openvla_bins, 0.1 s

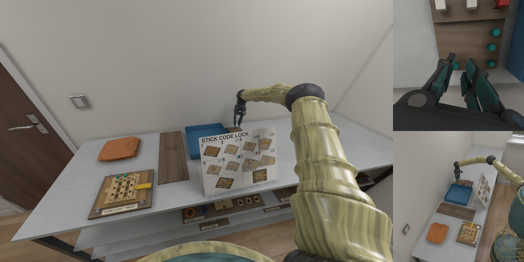R 335 -70 1082, 0 80 60, -99 -9 13, 22. Base. Camera 1501, 0 -80 -60

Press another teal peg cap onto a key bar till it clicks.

128 130 130 128 128 128 49 128 128 128
